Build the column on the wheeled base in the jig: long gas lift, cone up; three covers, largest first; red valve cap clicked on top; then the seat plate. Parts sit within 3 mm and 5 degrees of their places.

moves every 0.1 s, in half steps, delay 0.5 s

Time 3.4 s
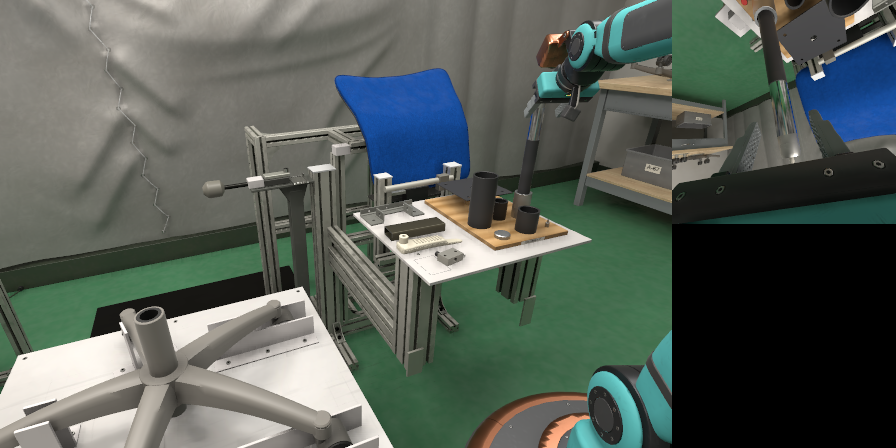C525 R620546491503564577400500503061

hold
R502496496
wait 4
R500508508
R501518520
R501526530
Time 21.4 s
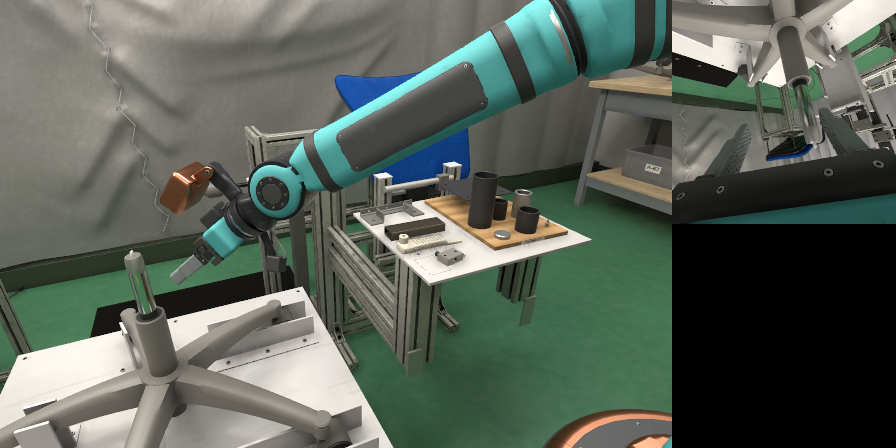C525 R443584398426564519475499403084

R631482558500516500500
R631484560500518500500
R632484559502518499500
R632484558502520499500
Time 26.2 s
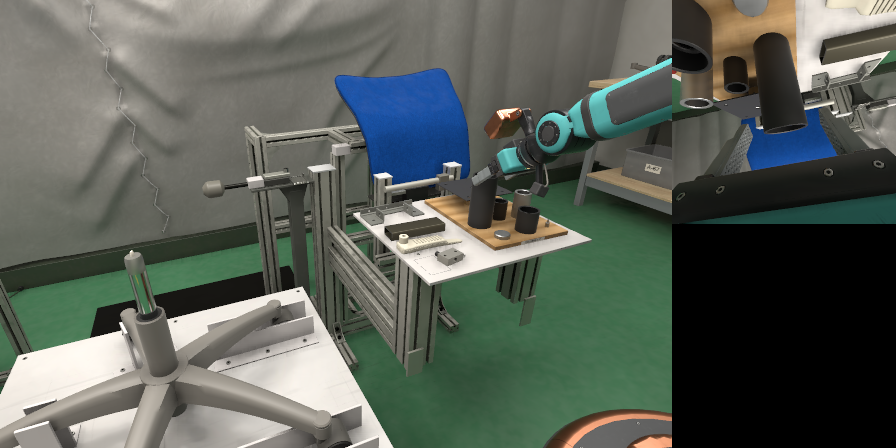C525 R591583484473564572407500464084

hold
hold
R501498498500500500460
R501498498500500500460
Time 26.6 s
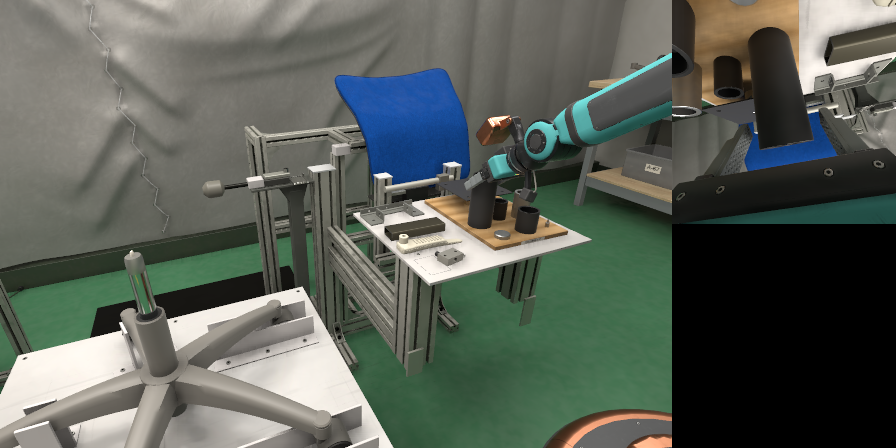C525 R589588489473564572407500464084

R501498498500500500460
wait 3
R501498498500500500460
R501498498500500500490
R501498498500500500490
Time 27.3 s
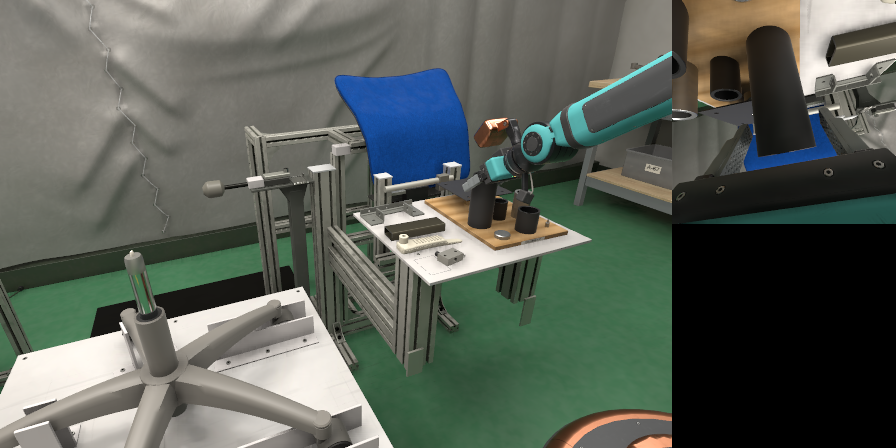C525 R589589490473564572407500464084

R501498498500500500490
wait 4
R500478500
R499456497
R491428495
R480414486500496500500
R458414475500492500500
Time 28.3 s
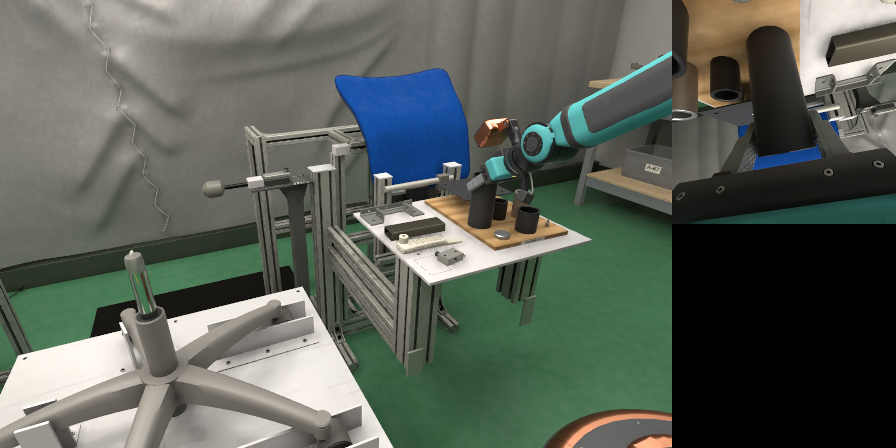C525 R589589490473564572407500464059

R435426464500486500500
R410440451500480500500
R393450441501476503500
R381458434501474503500
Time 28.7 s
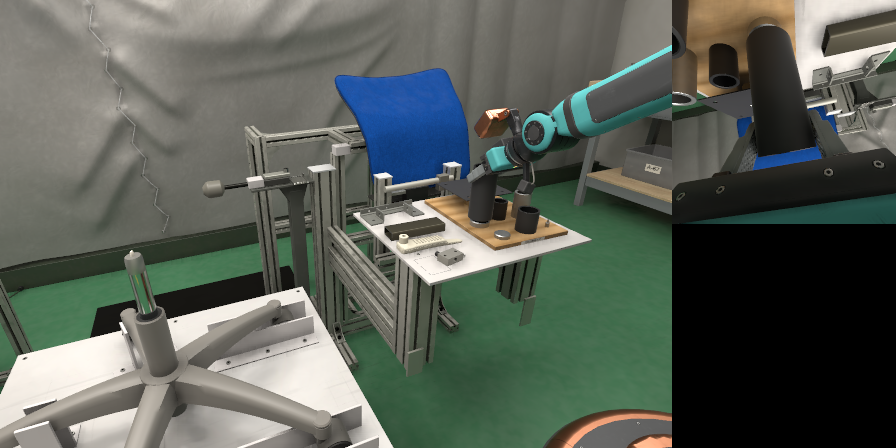C525 R587579489472564571407500464059

R376466430499474502500
R372470429500472500500
R373472428499472502500
R373474428499472502500
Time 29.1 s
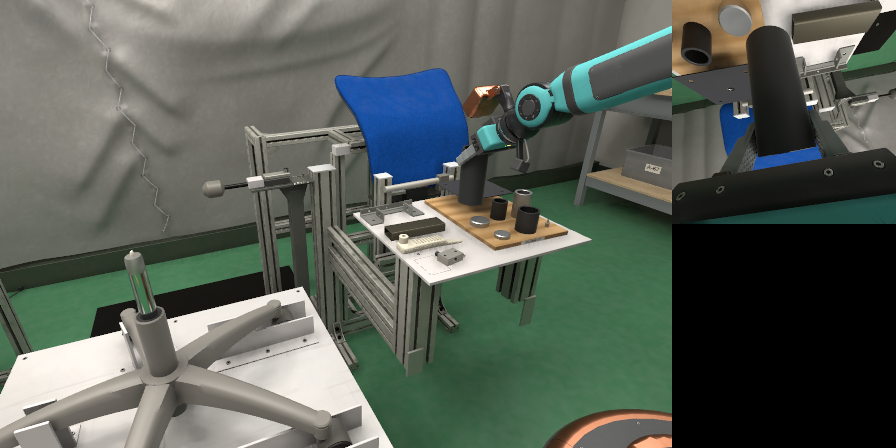C525 R574568482466564568411501455059

R374472429499474502500
R373472429500474500500
R375474428500474500500
R375474427500474503500
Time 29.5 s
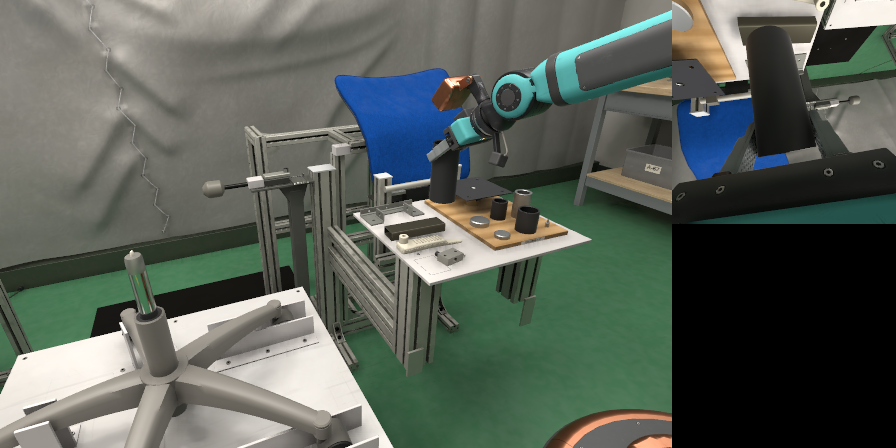C525 R552563470456564562419501441059

R375474428500474503500
R375472429500476503500
R376474428498476501500
R376472428498478501500
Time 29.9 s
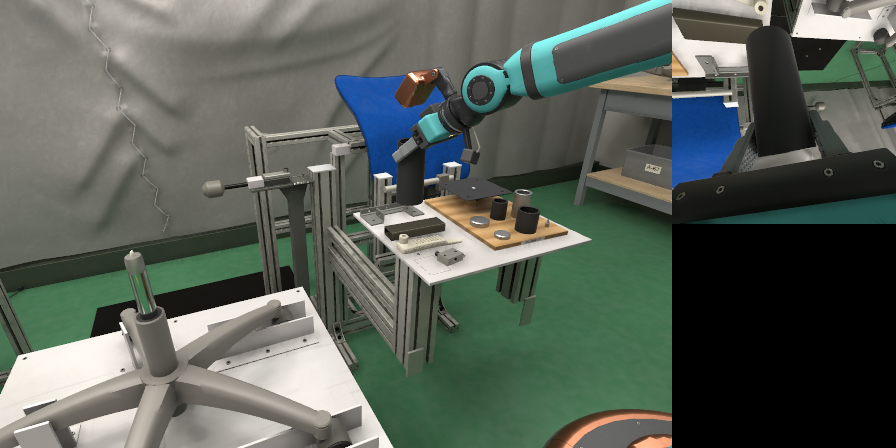C525 R531558458447565555429501430059

R377472428498478501500
R377472428501478502500
R377474428501478502500
R377472428499480503500
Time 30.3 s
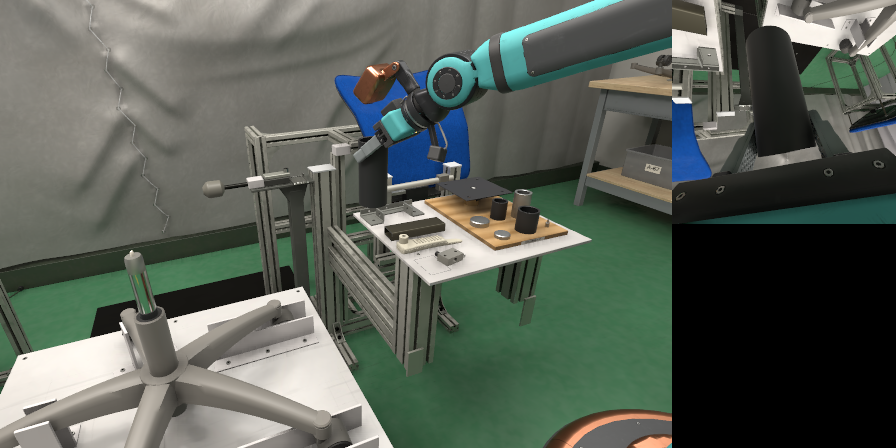C525 R509554446439564547439501421059

R378472430498480501500
R379472429498482501500
R379472430500482500500
R378472430501482502500
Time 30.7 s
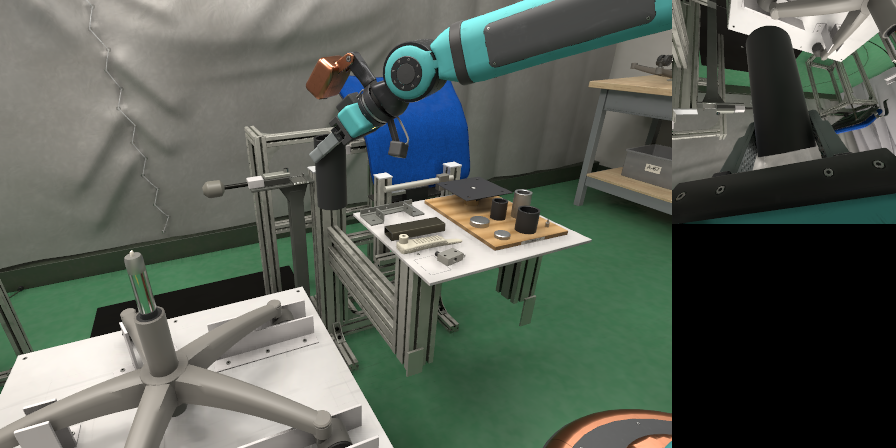C525 R487550434434564539450501414059

R378472430499484503500
R379472429499484503500
R380472429499484503500
R379474431501484502500
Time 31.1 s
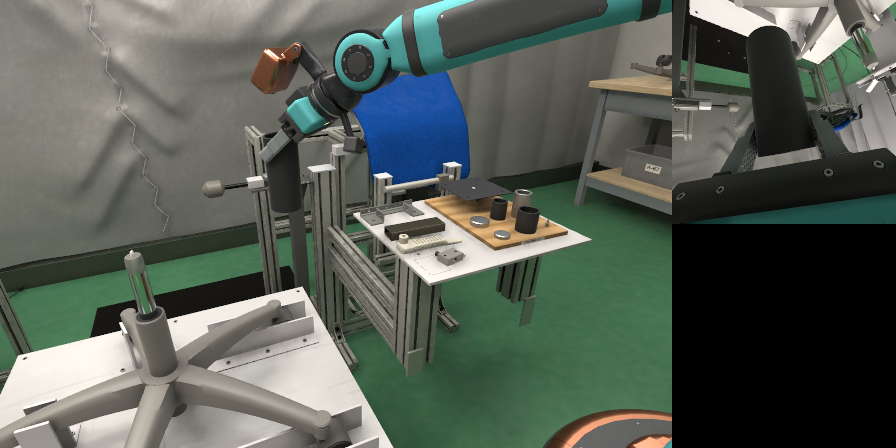C525 R466545422431565532459501409059

R379476431501486502500
R380482431501486502500
R382490432499488502500
R396510439498490501500
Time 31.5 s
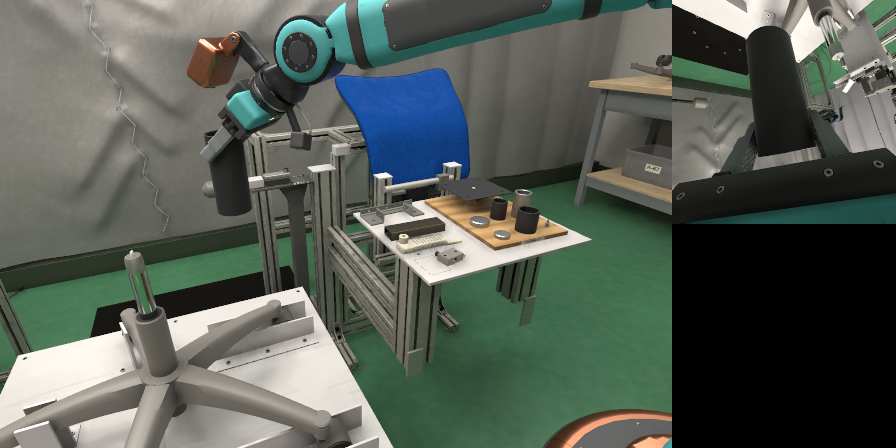C525 R445541410428564525468501405059

R413530450499492502500
R447542467500494502500
R476542483
R497526495
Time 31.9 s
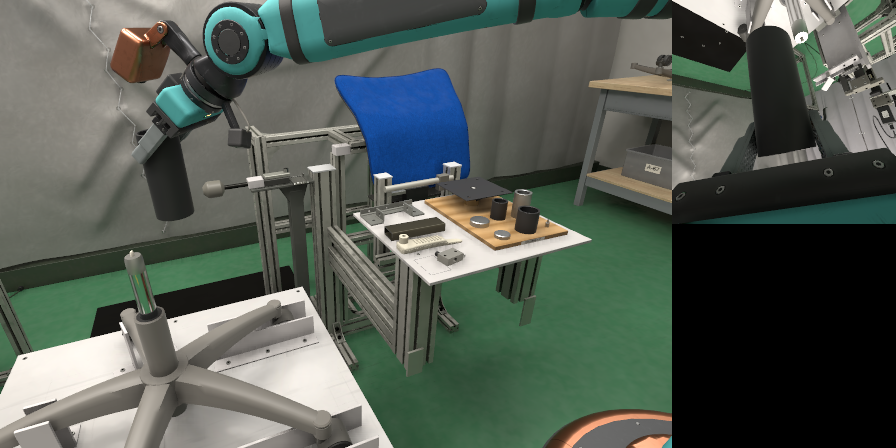C525 R424538399426564519476501403059

hold
hold
R502498500
hold
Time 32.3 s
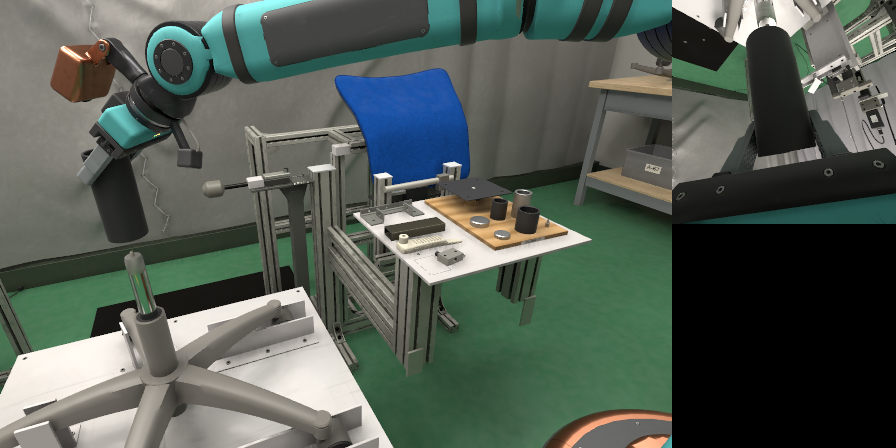C525 R412545392425564516479500402059

E500498
E500482
E500452
E500417
E500389
E500377
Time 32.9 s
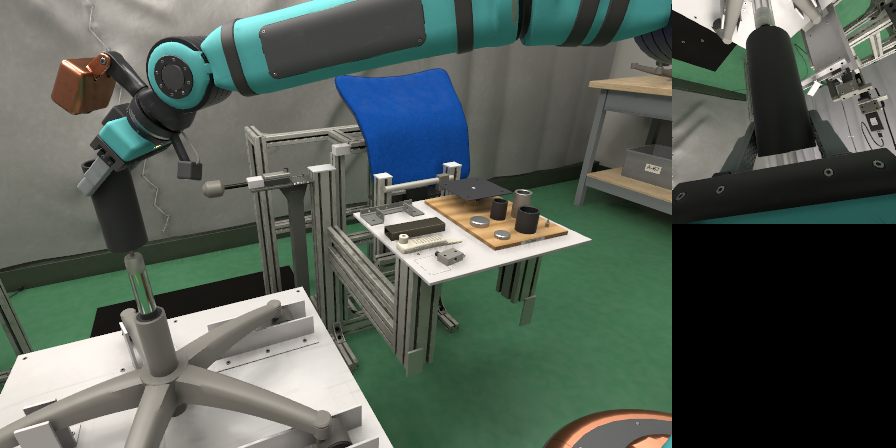C525 R412547392425564516479500402059

E500384
E500409
hold
hold
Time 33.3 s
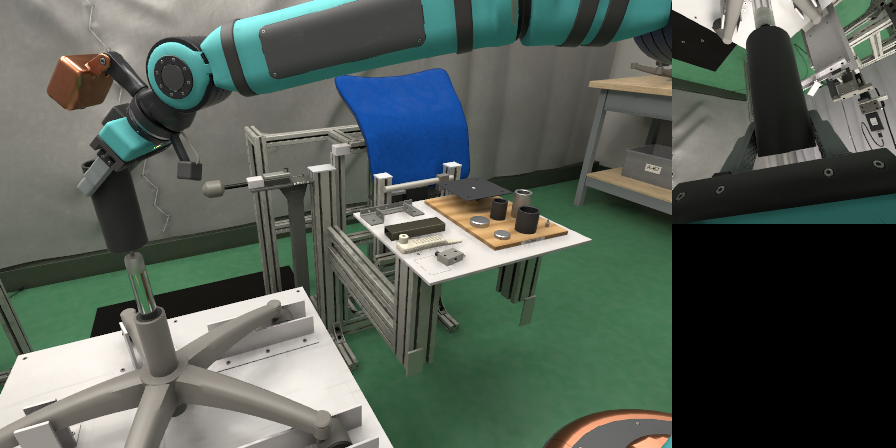C525 R412547392425564516479500402059

hold
hold
hold
hold
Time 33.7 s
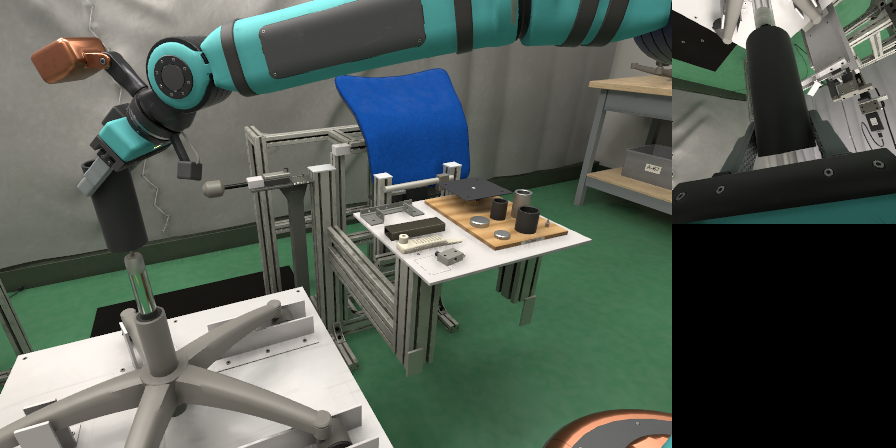C525 R412547392425564516479500402059

hold
R505504497
R505510497
R505518497
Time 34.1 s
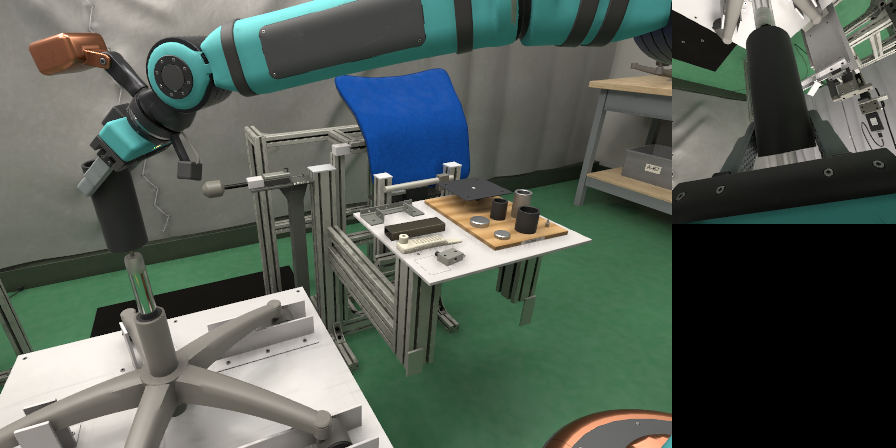C525 R412547392425564516479500402059

R504522497
R504534499
R504546499
R504568499
R502584500
R502598500
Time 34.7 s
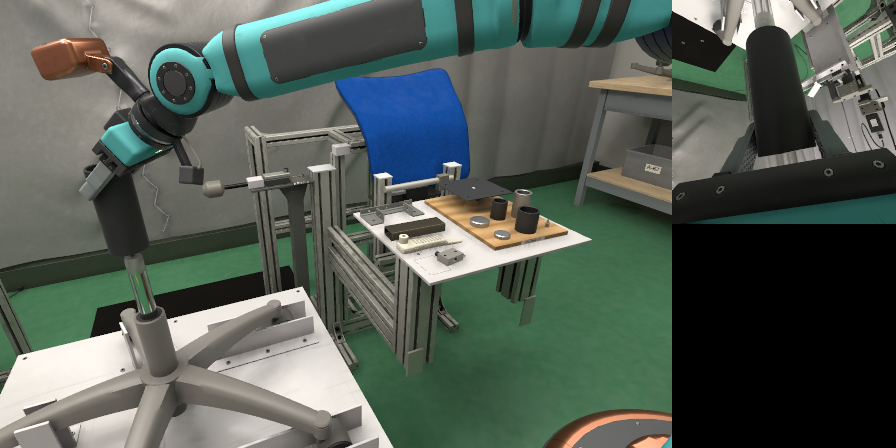C525 R412549392425564516479500402059

R502598500
R504588499
R504576497
R504562497500500498500
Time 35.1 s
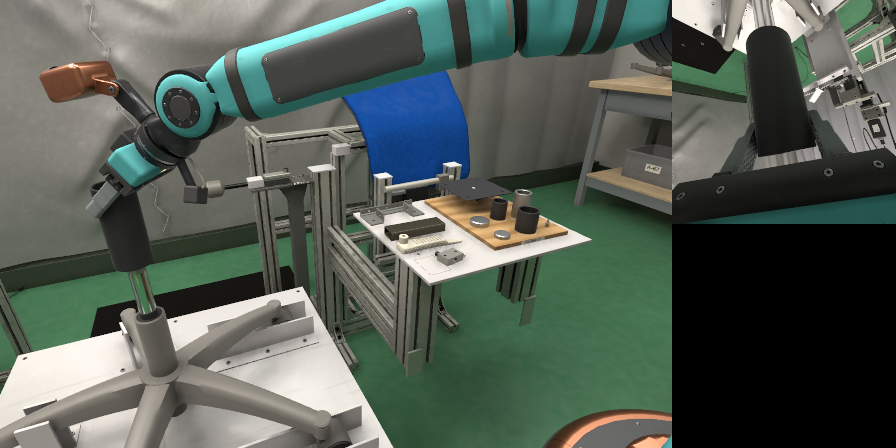C525 R412559392425564516479500402059

R502552498
R502558500
R502570500
R502580500
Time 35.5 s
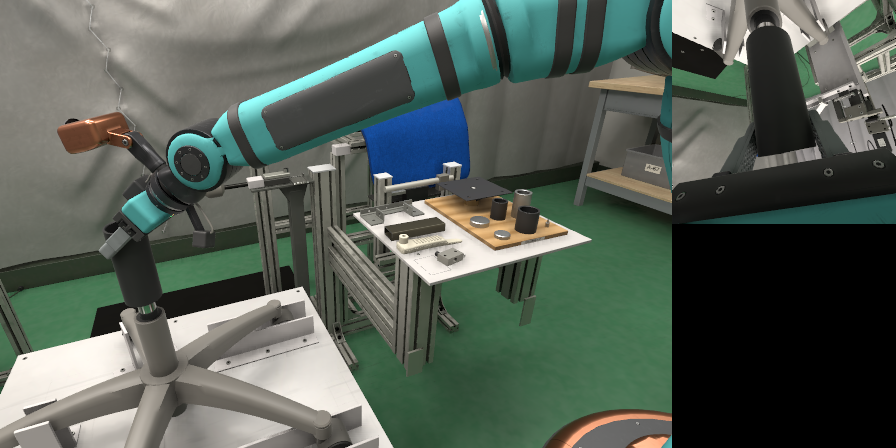C525 R412576392425564516479500402059

R504584499
R504582499
R504580499
R502566500
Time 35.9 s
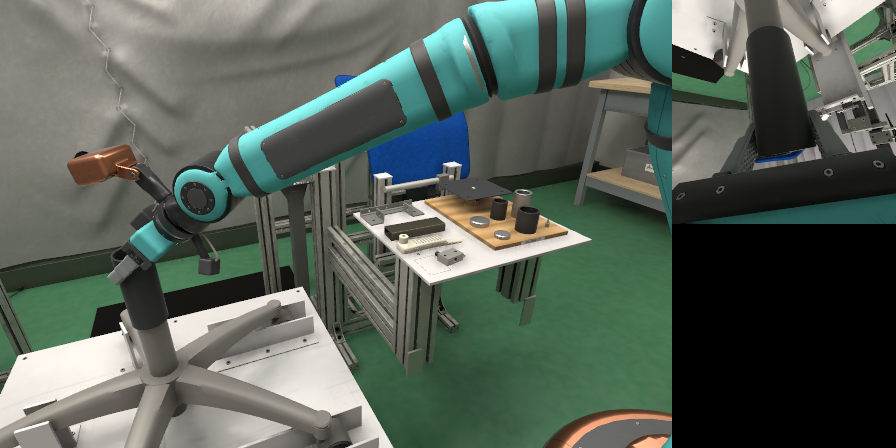C525 R412587392425564516479500402059

R502546500
R502530498
R502520498
R502510498
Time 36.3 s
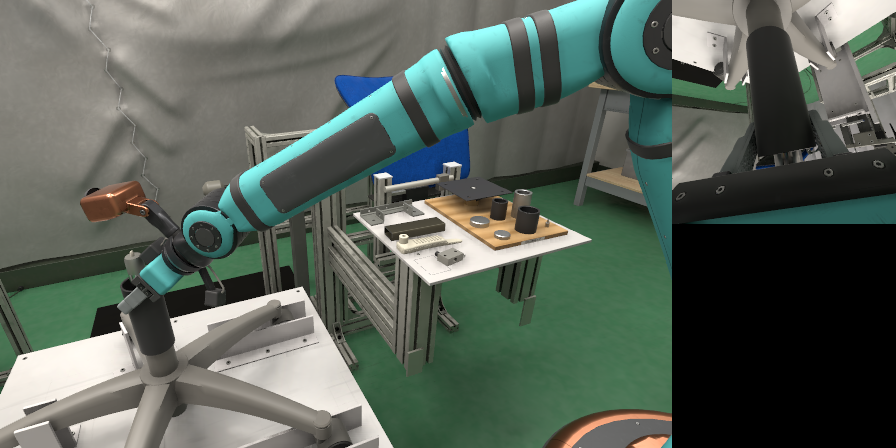C525 R412602392425564516479500402059

hold
hold
hold
R502498500500500502515
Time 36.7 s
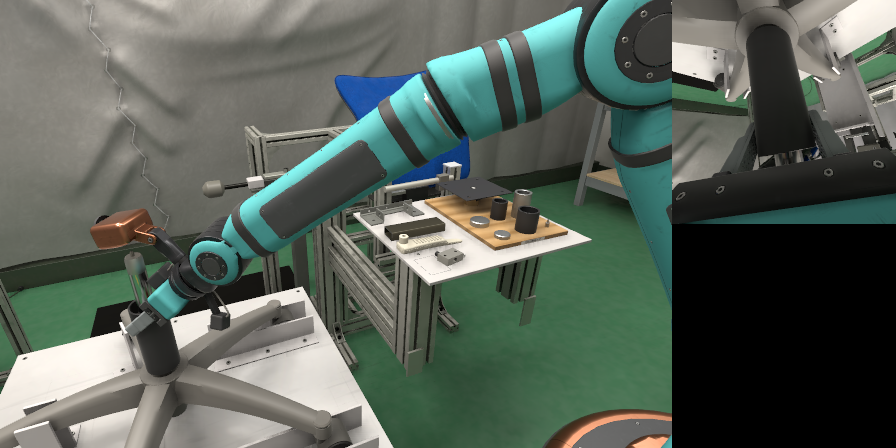C525 R412611392425565516479500402059

hold
hold
hold
hold
hold
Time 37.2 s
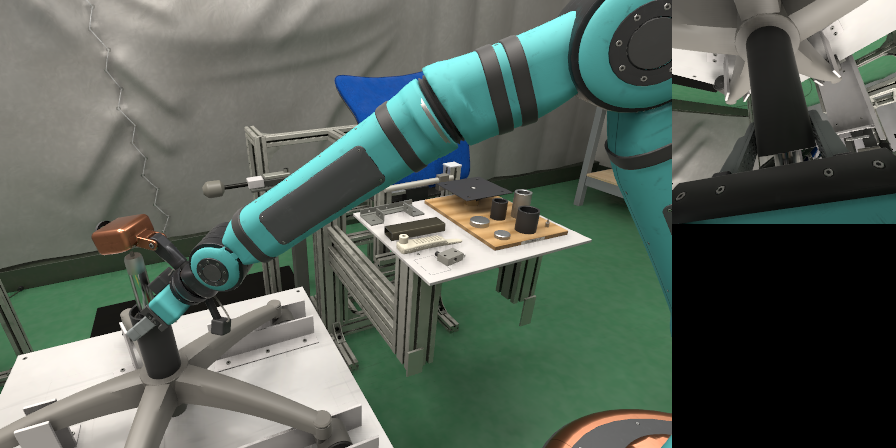C525 R412612392425564516479500402059

hold
hold
R504494497
hold
hold
R502496500
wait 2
R518484496
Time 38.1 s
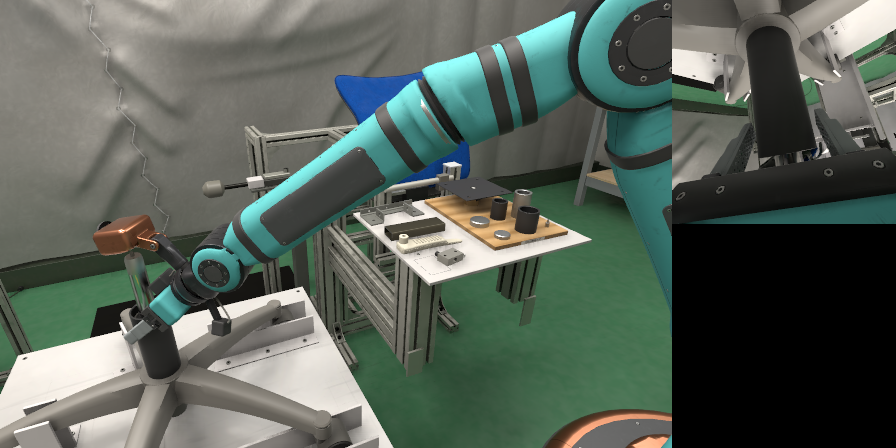C525 R412612392425564516479500402074

R533470493
R556448486
R570438485
R583434489
R593440497500502498500
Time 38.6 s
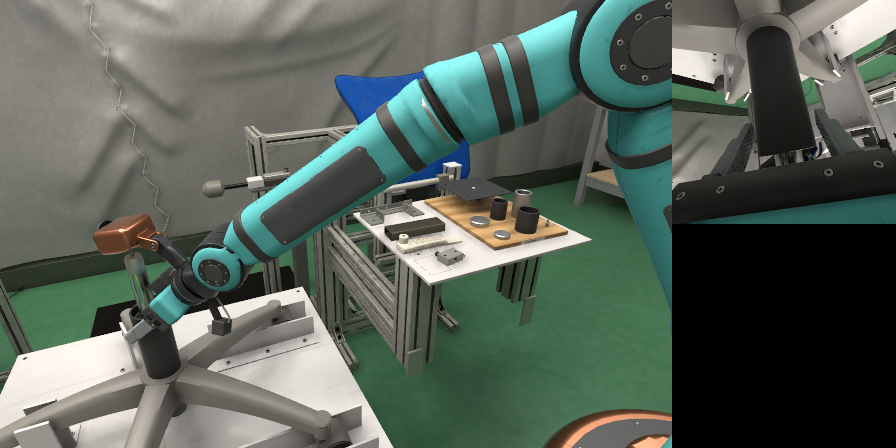C525 R413612392425564516479500402074

R604454509500504498500
R613464521500506498500
R622476535500508498500
R627482543500510498500
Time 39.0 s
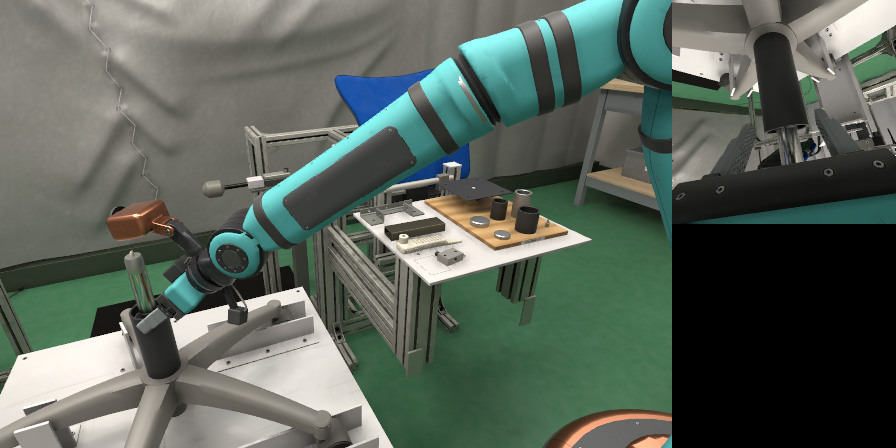C525 R424602390424564516479500402074

R631488549500512498500
R630490549500514498500
R632490551499514498500
R631490553501514498500
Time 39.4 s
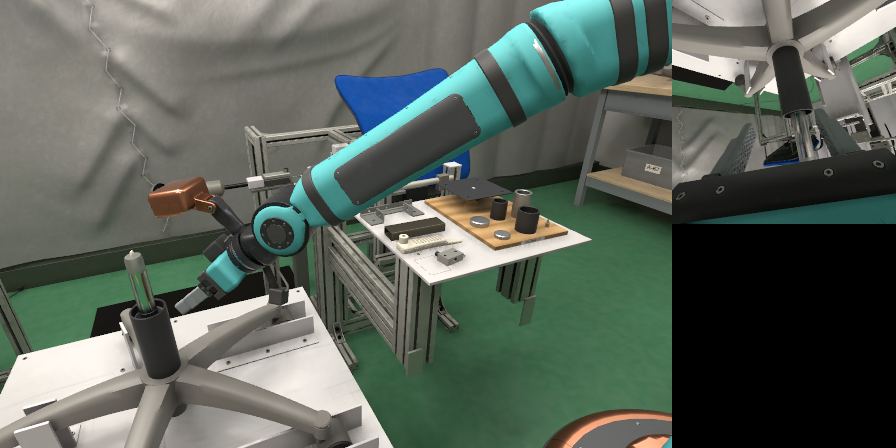C525 R442596393425564518476500403074

R632490552501514497500
R633490554501516497500
R633490554499518498500
R631490554499518498500
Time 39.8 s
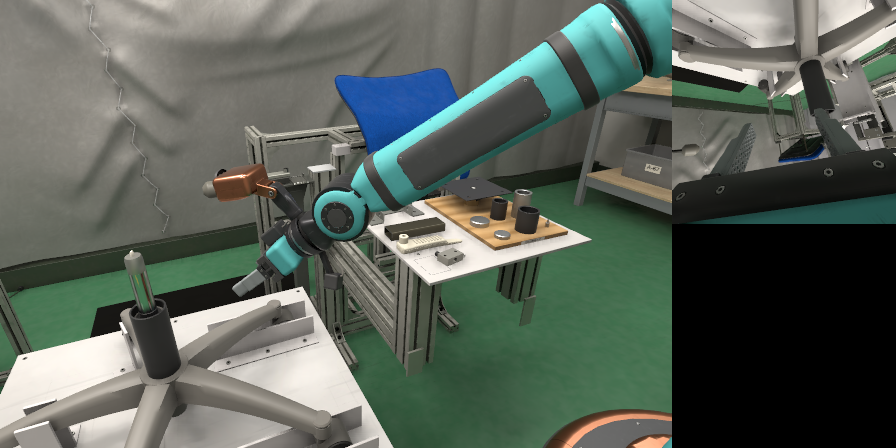C525 R465594401427565523469500405074

R632490555498518496500
R632490554498520496500
R634490555499520498500
R634490554501522497500
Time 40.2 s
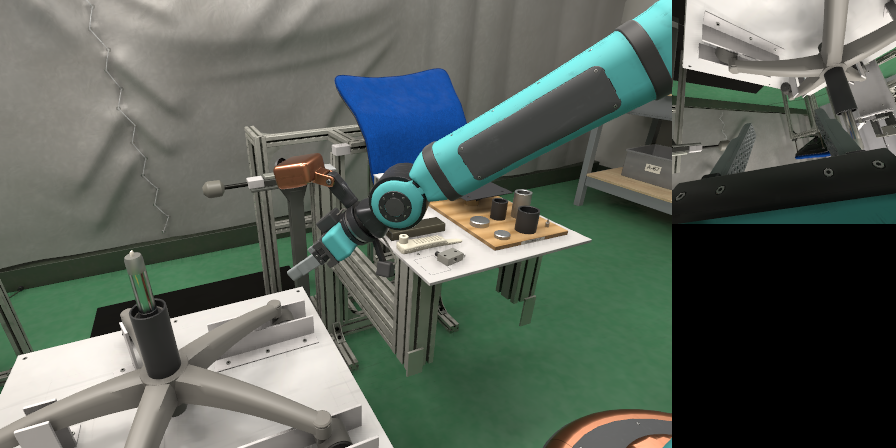C525 R487593410430565530461500408074

R634490555501522497500
R635490554501524497500
R634490556499526498500
R635490557500528497500
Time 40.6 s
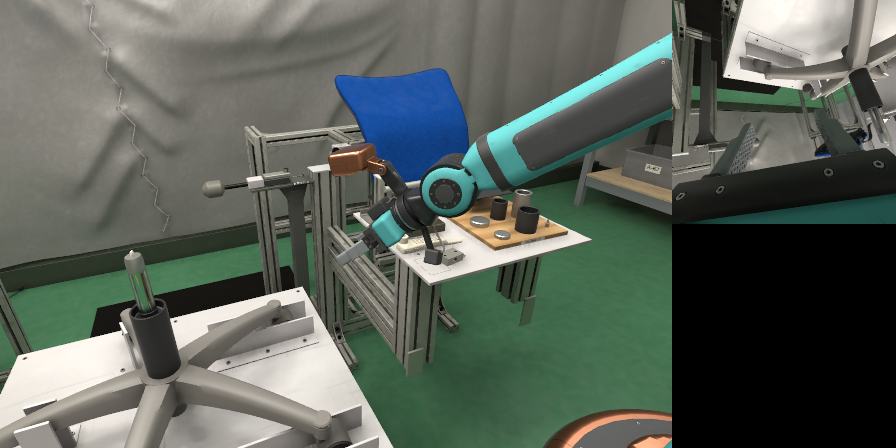C525 R510592419435566536451499413074

R635490556500528497500
R637490556500528497500
R637490554500530497500
R636490555500532497500
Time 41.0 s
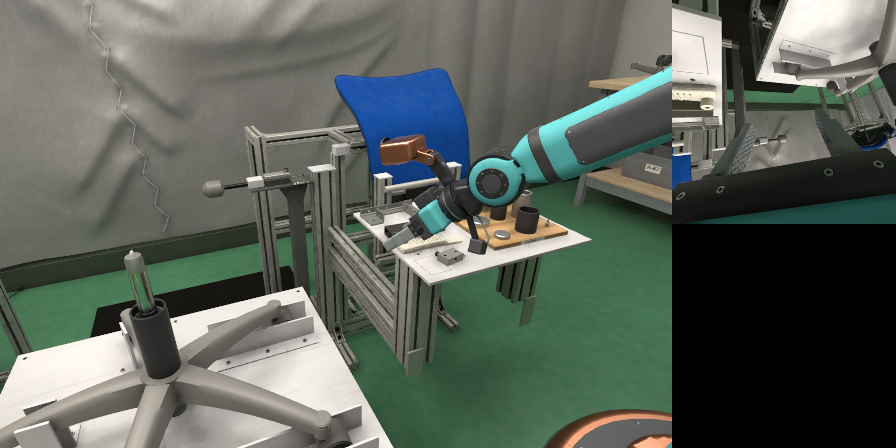C525 R533590428440567545440499420074

R636490554500534497500
R637490555500534497500
R639490555500534497500
R640490555501534498500
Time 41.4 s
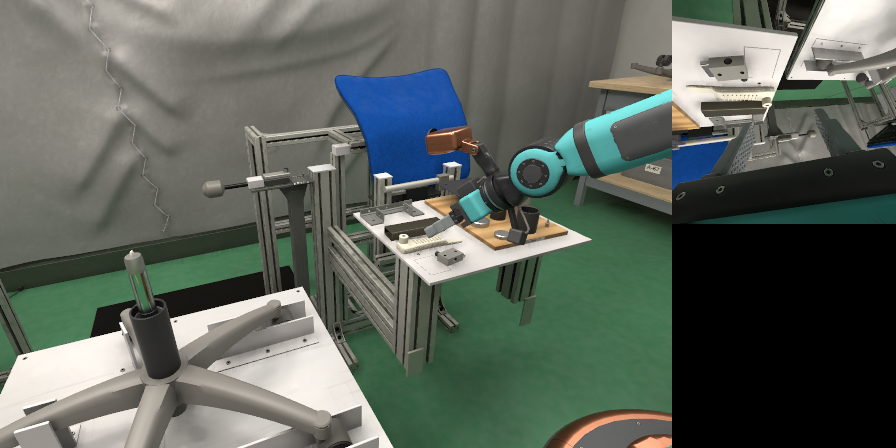C525 R556589437449568553427499431074

R638492555499536497500
R638494557499536497500
R632500562499536497500
R626508566501534498500
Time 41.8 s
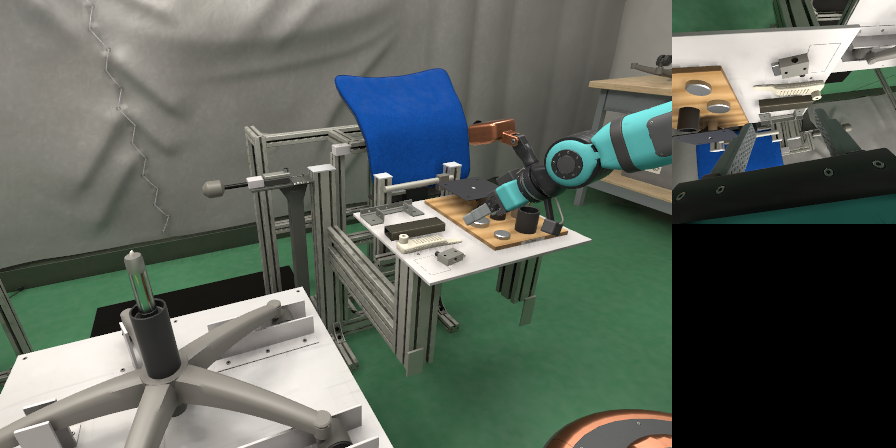C525 R579588446460568561416499446074

R605520572501530498500
R579532574501522498500
R547536565501514498500
R521534548
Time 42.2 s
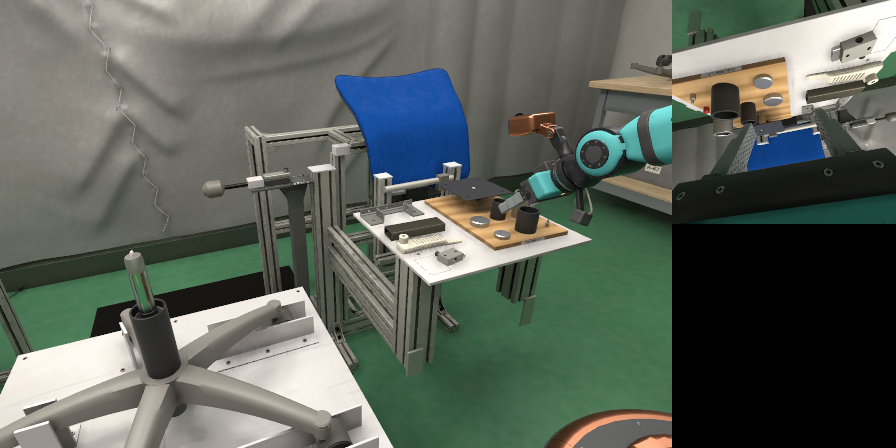C525 R602587455474569567406499465074

R506520528
hold
hold
hold
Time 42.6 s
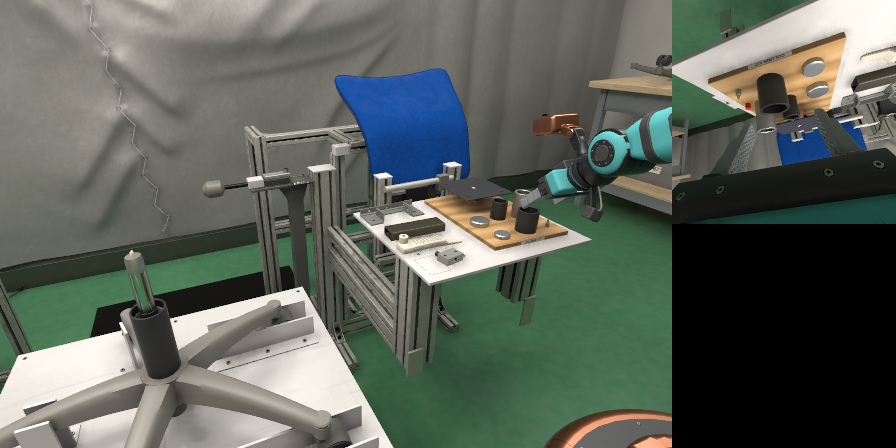C525 R616593467484569570402499478074

hold
hold
hold
R498498500
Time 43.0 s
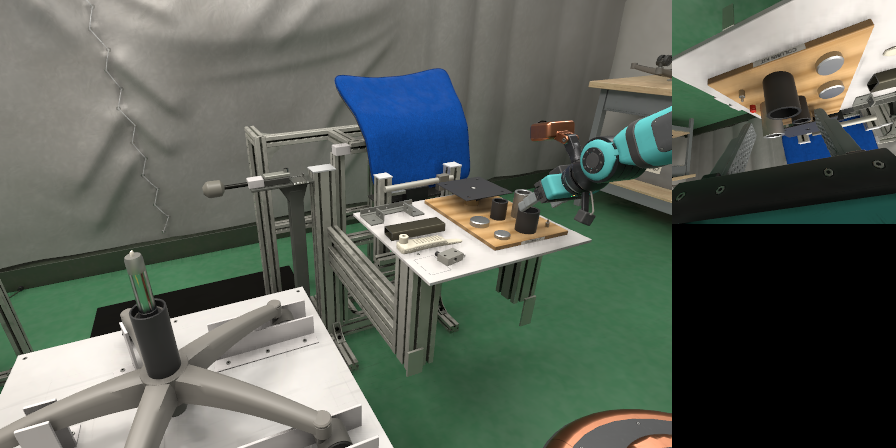C525 R617595471485569571402500479074

hold
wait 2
E500502
E500518
E500548
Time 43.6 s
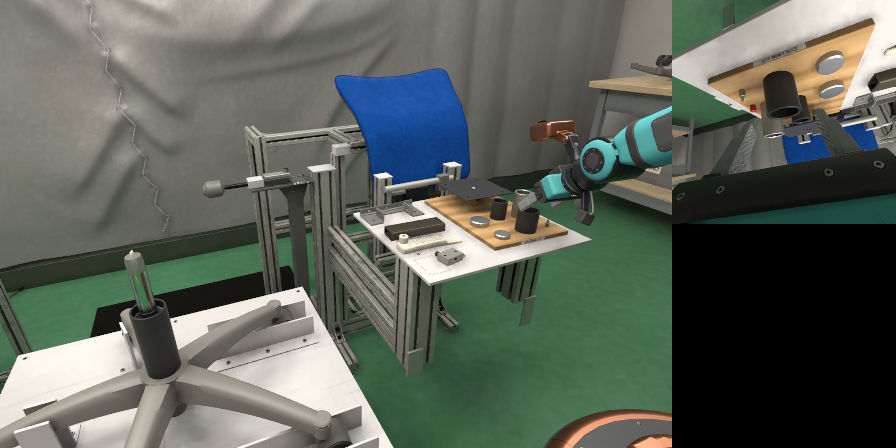C525 R617595471485569571402500479074

E500583
E500611
E500623
E500616
E500591
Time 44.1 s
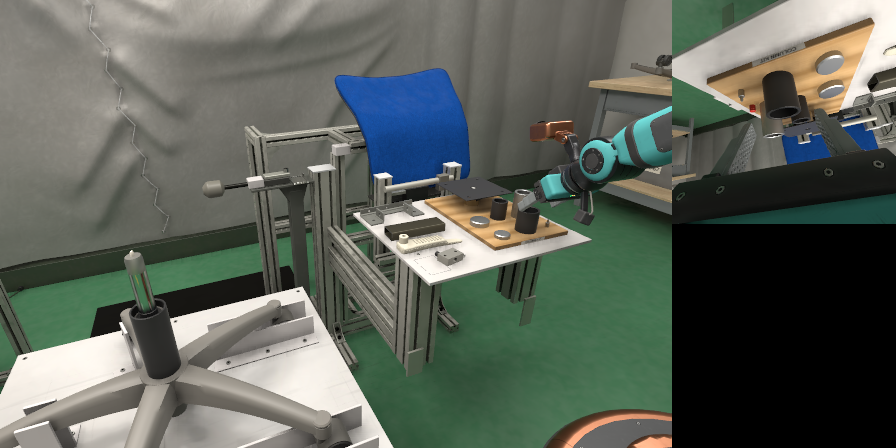C525 R617595471485569571402500479074

hold
hold
hold
hold
